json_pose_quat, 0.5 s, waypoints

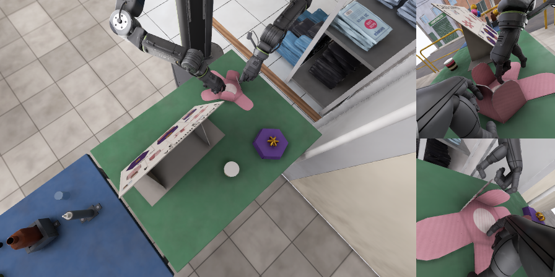R 538 -65 811, -1 -3 -100, 51 86 -3, 45, tips 13 0 101, 13 79 102, 5 36 62, -8 34 55, -18 33 50. L 534 65 851, -11 -22 -97, -78 63 -5, 25, tips 13 -14 91, 13 -68 91, 5 -36 62, -8 -34 56, -18 -33 50. Base. Camera 1005 -240 1652, -27 10 -96, 26 96 2
{"right": {"position": [0.538, -0.065, 0.811], "rotation": [0.003, -0.262, -0.965, 0.015], "gripper": 0.045, "thumb": [0.013, 0.000, 0.101], "index": [0.013, 0.079, 0.102], "middle": [0.005, 0.036, 0.062], "ring": [-0.008, 0.034, 0.055], "little": [-0.018, 0.033, 0.050]}, "left": {"position": [0.534, 0.065, 0.851], "rotation": [0.096, 0.424, -0.897, 0.075], "gripper": 0.025, "thumb": [0.013, -0.014, 0.091], "index": [0.013, -0.068, 0.091], "middle": [0.005, -0.036, 0.062], "ring": [-0.008, -0.034, 0.056], "little": [-0.018, -0.033, 0.050]}, "base": [0.000, 0.000, 0.000]}

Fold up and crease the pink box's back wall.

{"right": {"position": [0.536, -0.068, 0.803], "rotation": [0.008, -0.259, -0.965, 0.029], "gripper": 0.030, "index": [0.015, 0.064, 0.103], "middle": [0.005, 0.037, 0.062]}, "left": {"position": [0.536, 0.069, 0.835], "rotation": [0.015, 0.277, -0.961, -0.016], "gripper": 0.042, "thumb": [0.013, -0.004, 0.097], "index": [0.012, -0.081, 0.097], "ring": [-0.008, -0.033, 0.056]}}
